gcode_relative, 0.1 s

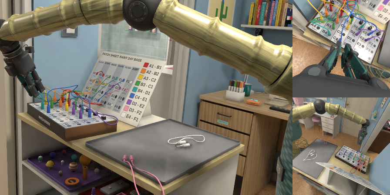R 987 -321 968, -17 -49 -85, -95 32 1, 12. Base. Camera 329 594 1217, 25 -94 -23, -96 -27 8

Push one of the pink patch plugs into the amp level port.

G91 G1 X-0.8 Y-0.5 Z1.4
